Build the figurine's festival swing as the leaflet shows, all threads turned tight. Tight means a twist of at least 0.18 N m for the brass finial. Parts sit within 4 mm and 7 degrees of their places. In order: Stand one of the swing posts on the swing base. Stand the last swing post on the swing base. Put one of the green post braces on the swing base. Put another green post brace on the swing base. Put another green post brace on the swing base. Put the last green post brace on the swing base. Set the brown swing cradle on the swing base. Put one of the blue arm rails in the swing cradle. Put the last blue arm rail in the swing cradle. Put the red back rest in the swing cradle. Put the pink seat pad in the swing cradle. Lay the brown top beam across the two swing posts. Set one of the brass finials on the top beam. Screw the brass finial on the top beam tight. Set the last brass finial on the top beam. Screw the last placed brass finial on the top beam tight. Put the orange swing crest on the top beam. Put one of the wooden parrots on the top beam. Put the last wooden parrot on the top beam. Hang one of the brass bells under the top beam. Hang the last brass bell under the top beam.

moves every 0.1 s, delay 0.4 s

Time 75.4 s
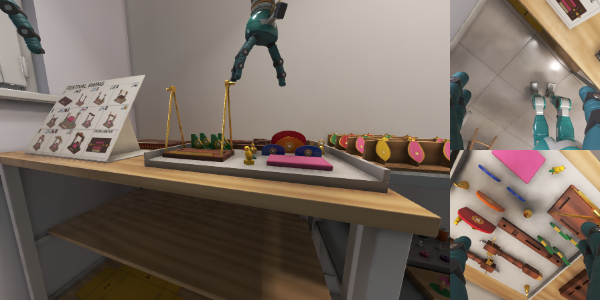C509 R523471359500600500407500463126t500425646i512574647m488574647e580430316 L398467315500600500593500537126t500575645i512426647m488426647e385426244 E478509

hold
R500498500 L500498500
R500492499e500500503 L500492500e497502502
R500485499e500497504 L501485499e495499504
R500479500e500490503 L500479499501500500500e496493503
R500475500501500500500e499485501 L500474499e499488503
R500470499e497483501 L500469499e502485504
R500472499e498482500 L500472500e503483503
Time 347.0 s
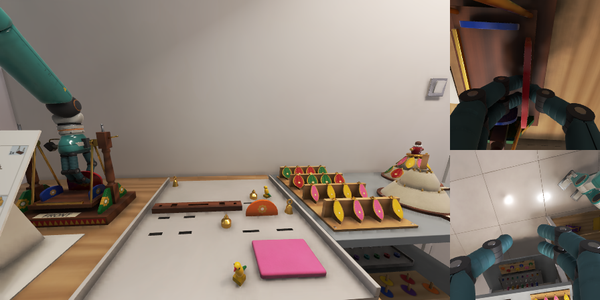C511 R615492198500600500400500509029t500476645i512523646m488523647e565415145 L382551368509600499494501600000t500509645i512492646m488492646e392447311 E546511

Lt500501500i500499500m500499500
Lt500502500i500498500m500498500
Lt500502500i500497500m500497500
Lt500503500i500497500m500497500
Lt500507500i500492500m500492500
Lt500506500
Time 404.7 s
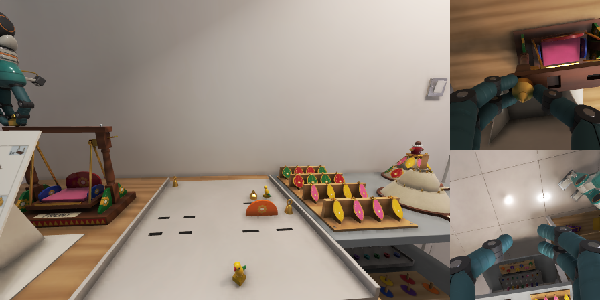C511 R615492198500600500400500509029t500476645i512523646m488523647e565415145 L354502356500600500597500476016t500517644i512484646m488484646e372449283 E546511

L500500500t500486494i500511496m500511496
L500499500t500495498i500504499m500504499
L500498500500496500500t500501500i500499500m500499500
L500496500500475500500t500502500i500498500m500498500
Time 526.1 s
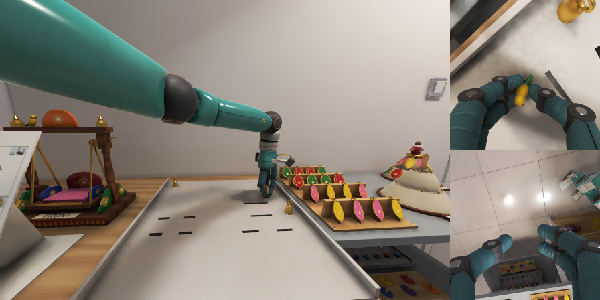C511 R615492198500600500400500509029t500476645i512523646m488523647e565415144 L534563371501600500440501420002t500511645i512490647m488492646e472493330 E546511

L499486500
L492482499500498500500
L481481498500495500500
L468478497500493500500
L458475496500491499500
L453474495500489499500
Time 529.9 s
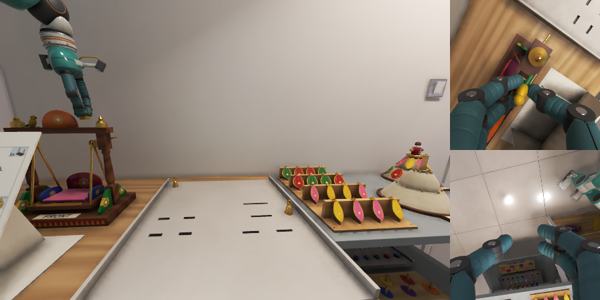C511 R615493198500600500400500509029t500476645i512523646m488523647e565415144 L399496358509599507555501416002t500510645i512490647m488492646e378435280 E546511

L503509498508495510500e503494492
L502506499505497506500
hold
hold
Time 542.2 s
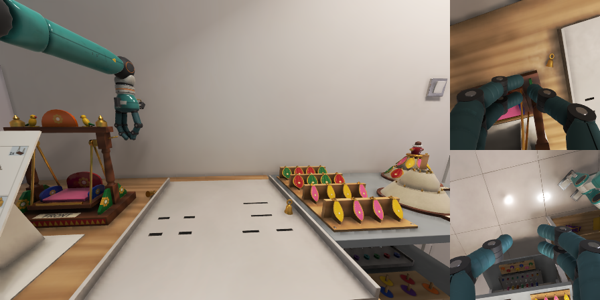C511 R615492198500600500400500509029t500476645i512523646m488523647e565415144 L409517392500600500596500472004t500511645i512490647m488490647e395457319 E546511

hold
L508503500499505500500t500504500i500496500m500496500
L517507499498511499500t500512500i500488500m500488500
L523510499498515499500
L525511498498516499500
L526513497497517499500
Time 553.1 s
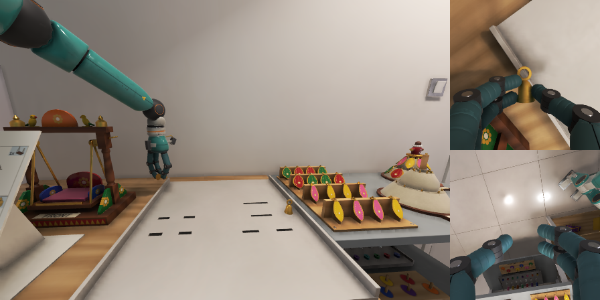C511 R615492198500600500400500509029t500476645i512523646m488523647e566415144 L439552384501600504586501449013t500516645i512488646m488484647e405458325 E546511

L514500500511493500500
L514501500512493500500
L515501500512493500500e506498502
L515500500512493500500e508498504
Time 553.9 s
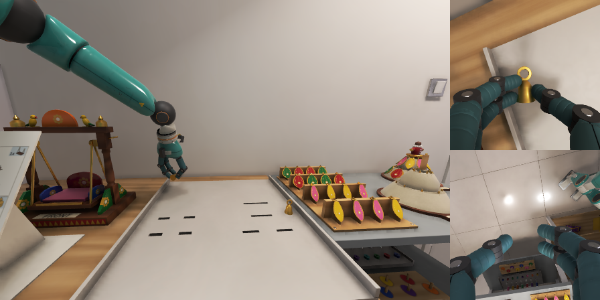C511 R614492198500600500400500509029t500476645i512523646m488523647e566416144 L452552385497593538594516470013t500516645i512488646m488484647e404457324 E546511

L514500500512493500500
L514500501512493500500
L515500501512493500500
L515501500511493501500
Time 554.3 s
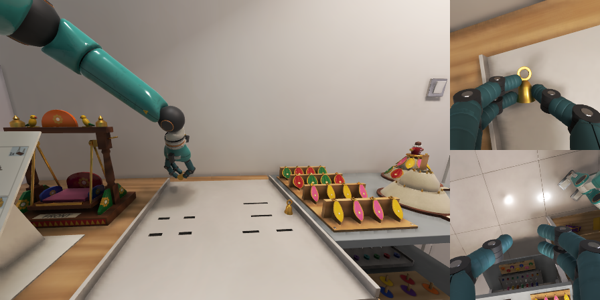C511 R615492198500600500400500509029t500476645i512523646m488523647e566415144 L458552385492585552596520482013t500516645i512488646m488484647e409457327 E546511

L515501500511494500500
L515501501512494500500
L515501501512493500500e530508509
L515500501512493500500
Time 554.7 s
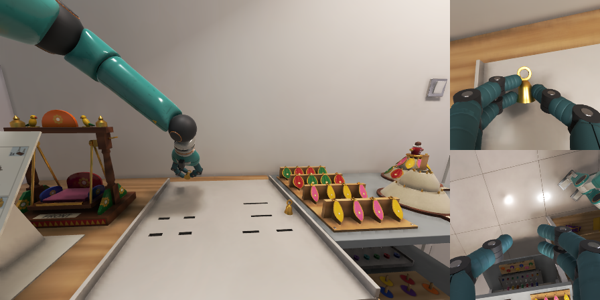C511 R615492198500600500400500509029t500476645i512523646m488523647e566415144 L464552386486574565597522496013t500516645i512488646m488484647e417459331 E546511

L515500501512493501500
L514500501512493501500
L515501500511493500500
L515501500511493500500
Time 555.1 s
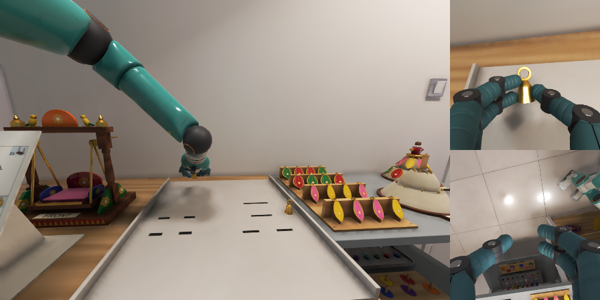C511 R615492198500600500400500508029t500476645i512523646m488523647e566415144 L470552387479562575597522509013t500516645i512488646m488484647e428462335 E546511

L515501501512494500500
L515501501512494501500
L515501501512493501500
L515503501512493500500
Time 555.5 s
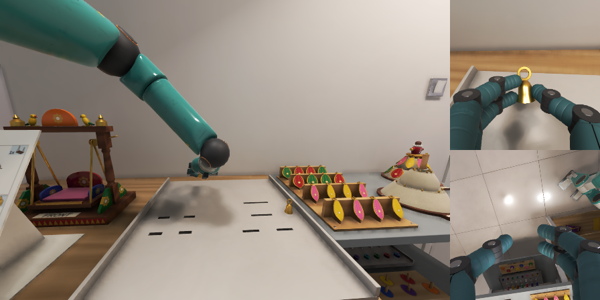C511 R615492198500600500400500509029t500476645i512523646m488523647e566415144 L476551387471549582595520523013t500516645i512488646m488484647e440468337 E546511

L514507501511494500500
L514509501510494500500
L511513501509495500500
L507516500506497500500
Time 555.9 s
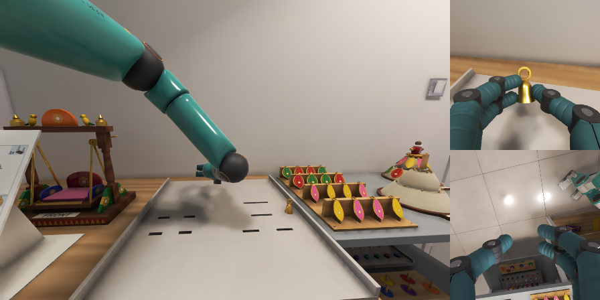C511 R615492198500600500400500509029t500476645i512523646m488523647e566415144 L483551387462534586592515535013t500516645i512488646m488484647e453475337 E546511

L504516500503499500500
L502514500
L500509500
hold
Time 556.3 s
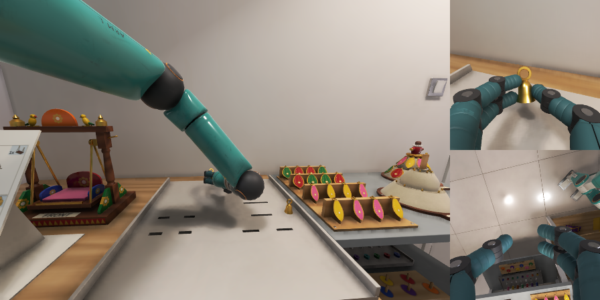C511 R615492198500600500400500509029t500476645i512523646m488523647e565415144 L488556388455521587589509544013t500516645i512488646m488484647e464485334 E546511

L500500500
hold
L500501500
L500502500500500502500
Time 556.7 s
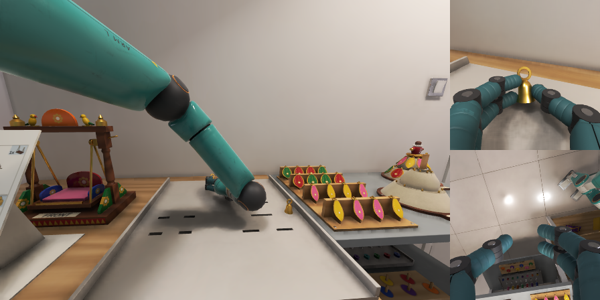C511 R615492198500600500400500509029t500476645i512523646m488523647e566415144 L488561388454520587589509545013t500516645i512488646m488484647e467491332 E546511

L500504500501500503500
L500504500
L500504500501501502500
L500503500
L500503500
L500502501
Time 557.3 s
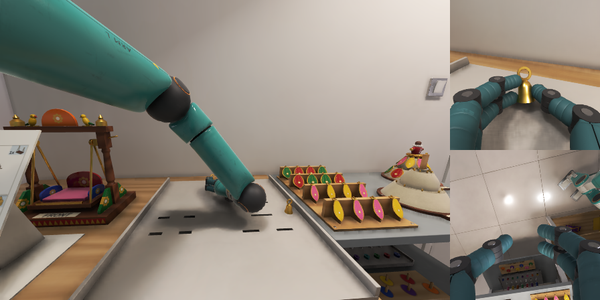C511 R615492198500600500400500509029t500476645i512523646m488523647e566415144 L488562388454519587589510545013t500516645i512488646m488484647e468493332 E546511

L500502500
L500502500
L500502500
L500502500
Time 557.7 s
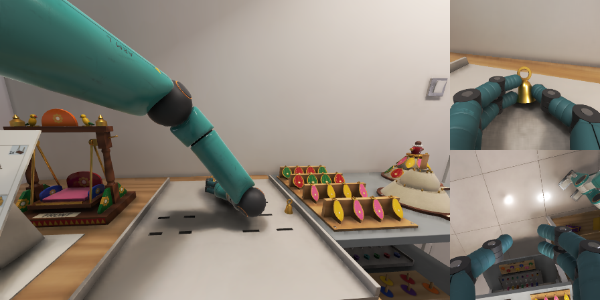C511 R615492198500600500400500509029t500476645i512523646m488523647e566415144 L488563388454517587589512544013t500516645i512488646m488484647e469494331 E546511

L500500500
hold
hold
hold
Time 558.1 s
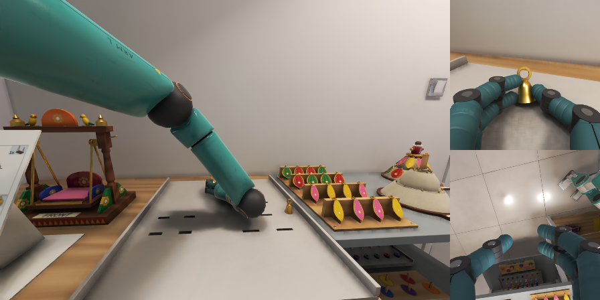C511 R615492198500600500400500509029t500476645i512523646m488523647e566415144 L488564388454517587589512544013t500516645i512488646m488484647e469495331 E546511

hold
hold
Lt500496499
Lt500498500i500501500m500503499
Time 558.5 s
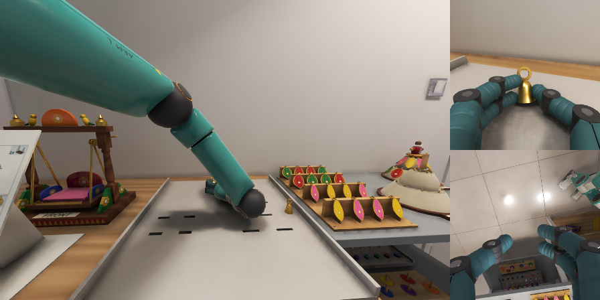C511 R615492198500600500400500509029t500476645i512523646m488523647e566415144 L488564388454517587589512544013t500516645i512488646m488484647e469495331 E546511

Lt500501500i500499500m500499500
Lt500502500i500498500m500498500
Lt500503500i500497500m500497500
Lt500504500i500495500m500496500
Lt500508500i500489500m500492500
hold
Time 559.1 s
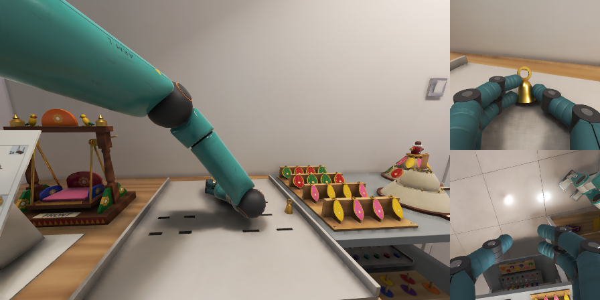C511 R615492198500600500400500509029t500476645i512523646m488523647e566415144 L488564388454517587589512544014t500517646i512488646m488483647e469495331 E546511

hold
hold
hold
hold
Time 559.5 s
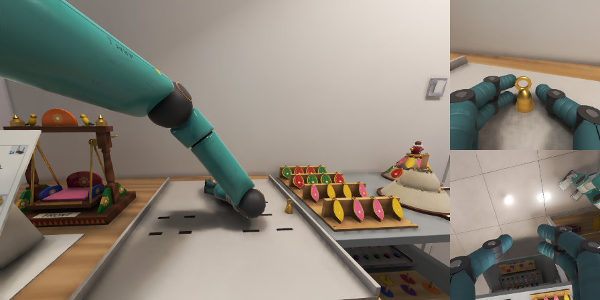C511 R615492198500600500400500509029t500476645i512523646m488523647e566415144 L488564388454517587589512544027t500523646i512480646m488478647e469495331 E546511

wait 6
L500492500
L500484500499500500500m500501500
L500479500495500498500t500496499i500502499m500503499
L499480500491501497500t500498500i500502500m500502500
L499484501484502494500t500497500i500502500m500502500
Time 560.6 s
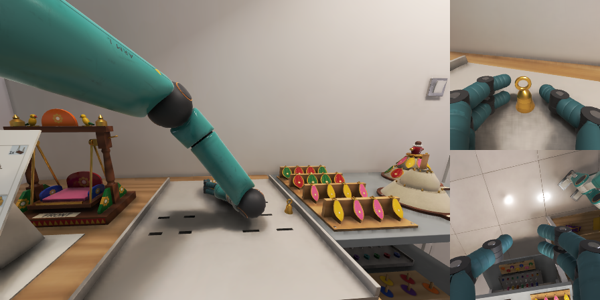C511 R615492198500600500400500509029t500476645i512523646m488523647e566415144 L488564388454517587589512544034t500526646i512475646m488475647e469495331 E546511

L499490501478503492500t500500501i500500501
L500493501476503491500t500501500
L500495500475504491500t500501500
L500496501475504491500
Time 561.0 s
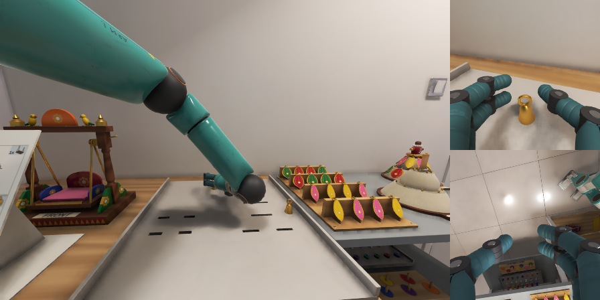C511 R615492198500600500400500509029t500476645i512523646m488523647e566415144 L488556388456524586590512543030t500524645i512477646m488476646e465486334 E546511

L499495502475504490500
L499495502475504490500
L499495502475504491500
L499496502475504491500
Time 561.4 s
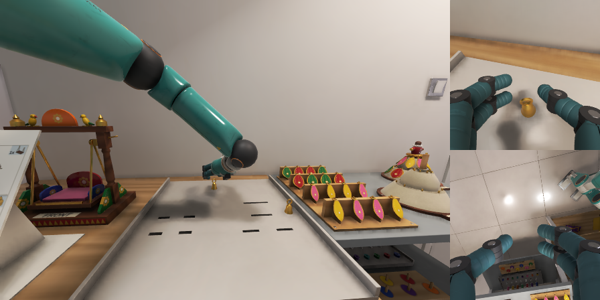C511 R615492198500600500400500509029t500476645i512523646m488523647e566415144 L488554388465557574593514533030t500524646i512477647m488477647e451473337 E546511

L499496502475504491500
L499496502475504491500
L500496502476504491500
L500497502478503491500
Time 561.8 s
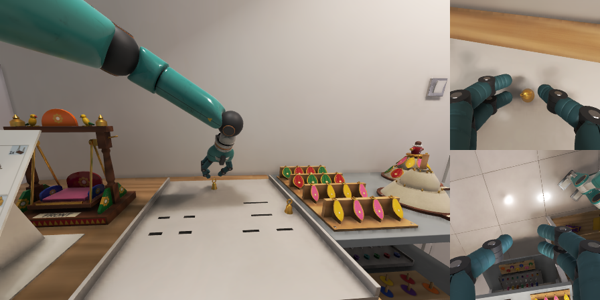C511 R615492198500600500400500509029t500476645i512523646m488523647e566415144 L488552388478584550597512523030t500524646i512476647m488477647e439467337 E546511

L501498501481503492500
L500499500489502496500
L500500500496501499500
hold
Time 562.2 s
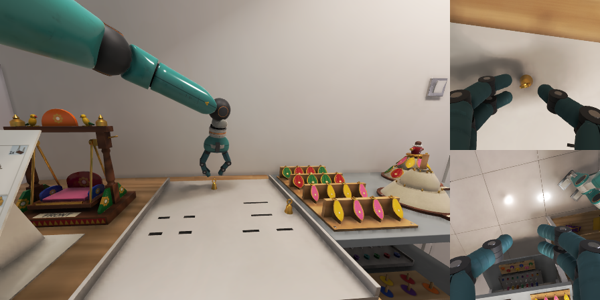C511 R615492198500600500400500509029t500476645i512523646m488523647e566415144 L488551388492598517599505514030t500524646i512476647m488477647e436467337 E546511

hold
L500500500500499500500
L500499500500498500500
hold
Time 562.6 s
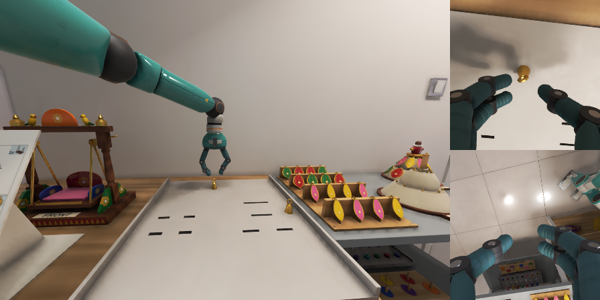C511 R615492198500600500400500509029t500476645i512523646m488523647e566415144 L488550388500600499599500511030t500524646i512476647m488477647e438471337 E546511

hold
hold
L500507500501499499500
L500515500501498499500
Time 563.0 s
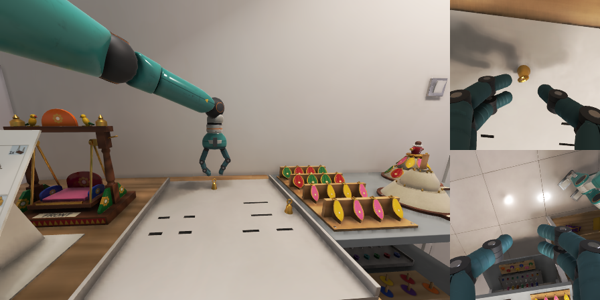C511 R615492198500600500400500509029t500476645i512523646m488523647e566415144 L488550388500600499599500512030t500524646i512476647m488477647e438471337 E546511

L499521500501498500500
L500522500
L500520500
L500516499
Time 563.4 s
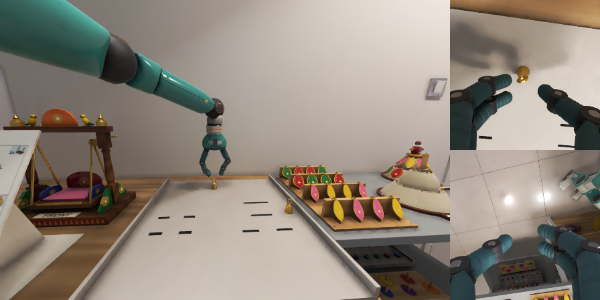C511 R615492198500600500400500509029t500476645i512523646m488523647e566415144 L488552388500600500599500514030t500524646i512476647m488477647e438471337 E546511

L500512500
L500509500
L500505500
hold
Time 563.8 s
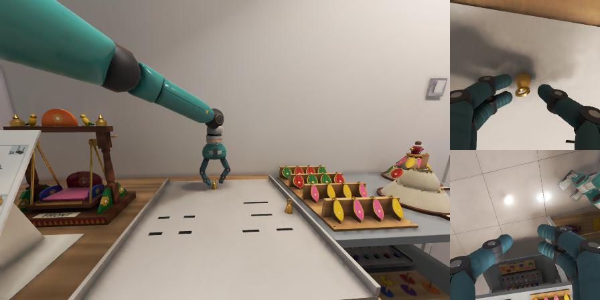C511 R615492198500600500400500509029t500476645i512523646m488523647e566415144 L488561388500600501599500515030t500524646i512476647m488477647e439475337 E546511

hold
Lt500496500i500505500m500504500
Lt500488500i500513500m500512500
Lt500488500m500512500
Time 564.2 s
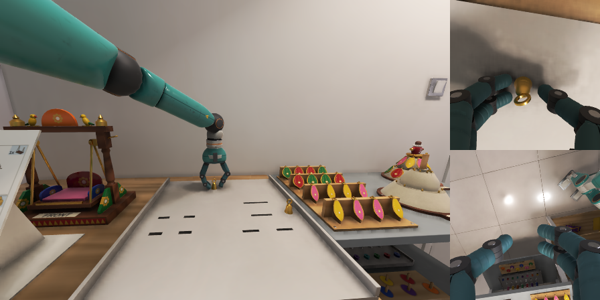C511 R615492198500600500400500509029t500476645i512523646m488523647e566415144 L488564388500600501599500515030t500524646i512476647m488477647e440478337 E546511

Lt500496499i500503499m500503499
Lt500497500i500504500m500503500
Lt500497499i500503499m500502499
Lt500493498i500506498m500505499
Lt500492497i500507497m500506498
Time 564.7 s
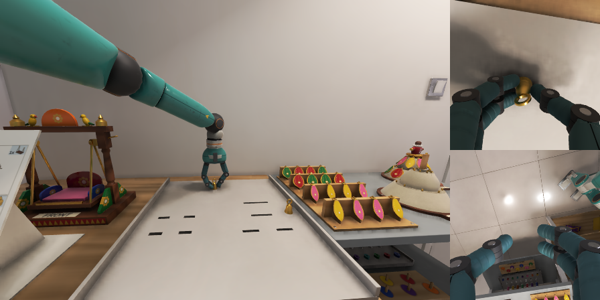C511 R615492198500600500400500509029t500476645i512523646m488523647e566415144 L488564388500600501599500515011t500514646i512486647m488487647e440478337 E546511

hold
hold
hold
hold
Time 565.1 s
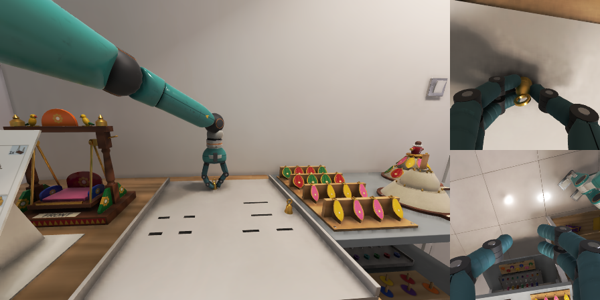C511 R615492198500600500400500509029t500476645i512523646m488523647e566415144 L488564388500600501599500515009t500513645i512487647m488488646e440478337 E546511

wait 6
L500493500
L498485500
L492480500500498500500e490484499
L483479500500496500500
L473473500500494500500
L464468501500493500500
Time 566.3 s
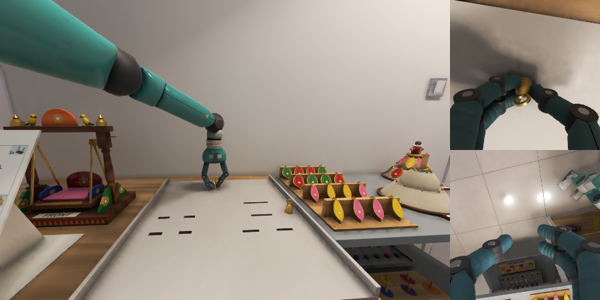C511 R615492198500600500400500509029t500476645i512523646m488523647e566415144 L488563388500600501599500515008t500513645i512487647m488488646e440477337 E546511

L458465501500492500500
L457465500499491500500
L457464500499491500500
L458464500500491500500
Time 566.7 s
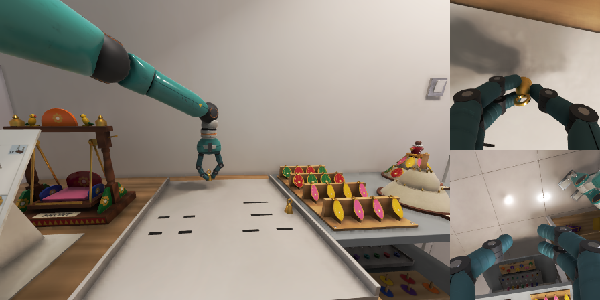C511 R615491198500600500400500509029t500476645i512523646m488523647e565415144 L482553388500600501598500520008t500513645i512487647m488488646e432470337 E546511

L458464501500491500500
L457465501499492501500
L457465501499492501500
L458464500500491500500
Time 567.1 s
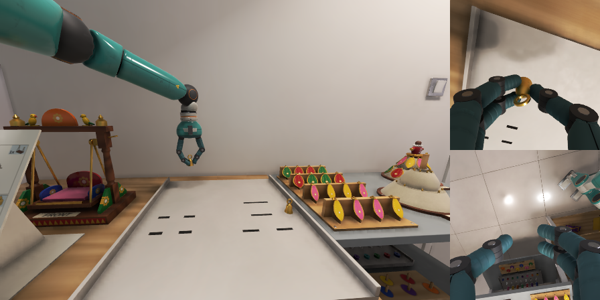C511 R615491198500600500400500509029t500476645i512523646m488523647e566415144 L464538388500600501595499532008t500513645i512487647m488488646e417461332 E546511

L458464500500491500500
L458464501500491501500
L457465501500491501500
L457465500500491500500
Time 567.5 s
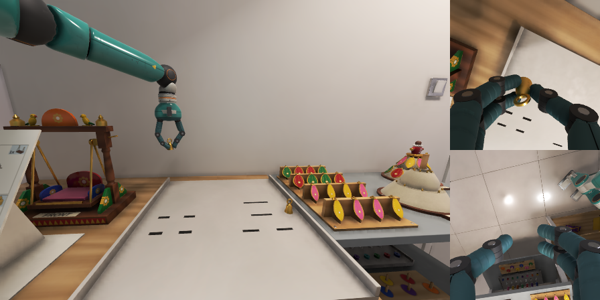C511 R615491198500600500400500509029t500476645i512523646m488523647e566415144 L445522389500600501590500544008t500513645i512487647m488488646e406456325 E546511

L456468498500491500500
L454472495500491501500
L451479490500491501500
L450485485500491501500
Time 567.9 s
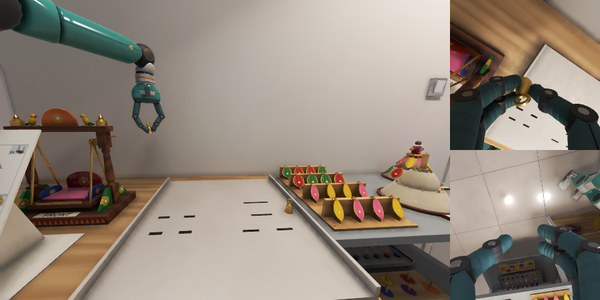C511 R615491198500600500400500509029t500476645i512523646m488523647e566415144 L427507389500600501583500556008t500513645i512488647m488488646e398453319 E546511

L449492481499491501500
L449497478500491500500e477502477
L449500477500491500500e477504476
L450500477500492500500
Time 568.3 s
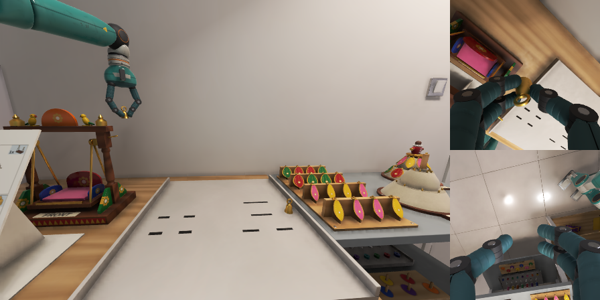C511 R615491198500600500400500509029t500476645i512523646m488523647e566415144 L407495387499600501575500566008t500513645i512488647m488488646e392451314 E546511

L450500476500492501500
L450500476500491501500
L450500477500491501500
L450500477500491500500e491503485
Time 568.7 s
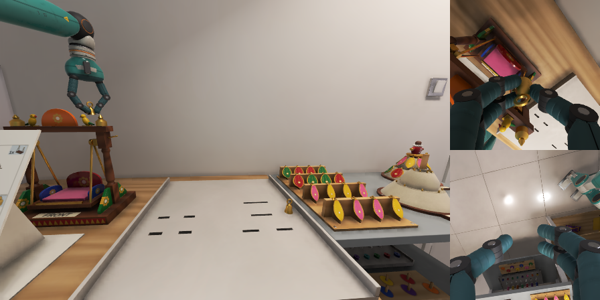C511 R615492198500600500400500509029t500476645i512523646m488523647e566415144 L385493378499600501565500576008t500513645i512488647m488488646e383452304 E546511

L450503477500491500500e492504488
L452508477500491501500e493503490
L459521481500490501500e493506490
L469535486500489501500e492512491
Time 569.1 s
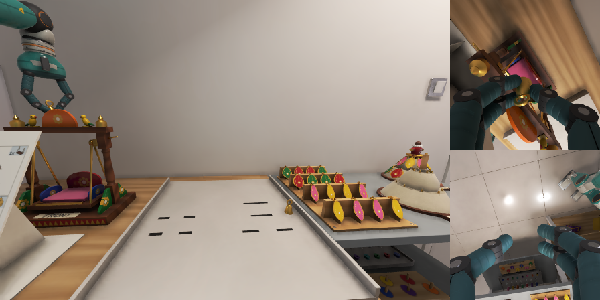C511 R615492198500600500400500509029t500476645i512523646m488523647e566415144 L363493368498600501555500584008t500513645i512488647m488488646e376452295 E546511

L482544492500490501500
L493545497500492501500
L499535499500494500500
L501523500500496500500
